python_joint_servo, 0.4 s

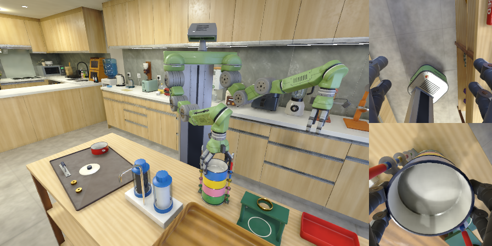R joints -13 33 42 38 121 147 37, 628 -68 174, 0 0 -100, -13 99 0, 98, tips 19 -58 147, 18 56 147, -18 56 147, -18 -57 147. L joints 24 51 62 3 114 155 -144, 599 428 334, 0 0 -100, 60 -80 0, 115, tips 19 66 147, 18 -65 147, -18 -65 147, -18 65 147. Torso joints 710. Base. Camera 1241 -318 642, -92 15 -37, 16 99 1
right.servo_j([-0.231, 0.573, 0.726, 0.664, 2.111, 2.562, 0.637])
right.gripper.move(0.098)
right.move_thumb(0.019, -0.058, 0.147)
right.move_index(0.018, 0.056, 0.147)
right.move_middle(-0.018, 0.056, 0.147)
right.move_ring(-0.018, -0.057, 0.147)
left.servo_j([0.420, 0.890, 1.076, 0.054, 1.986, 2.711, -2.510])
left.gripper.move(0.115)
left.move_thumb(0.019, 0.066, 0.147)
left.move_index(0.018, -0.065, 0.147)
left.move_middle(-0.018, -0.065, 0.147)
left.move_ring(-0.018, 0.065, 0.147)
torso.move(0.710)
base.move(0.000, 0.000, 0.000)

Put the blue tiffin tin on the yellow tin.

right.servo_j([-0.231, 0.571, 0.725, 0.667, 2.112, 2.560, 0.638])
right.gripper.move(0.099)
right.move_thumb(0.019, -0.059, 0.147)
right.move_index(0.018, 0.057, 0.147)
right.move_middle(-0.018, 0.057, 0.147)
right.move_ring(-0.018, -0.059, 0.147)
left.servo_j([0.420, 0.890, 1.075, 0.055, 1.986, 2.710, -2.509])
left.move_ring(-0.018, 0.065, 0.146)
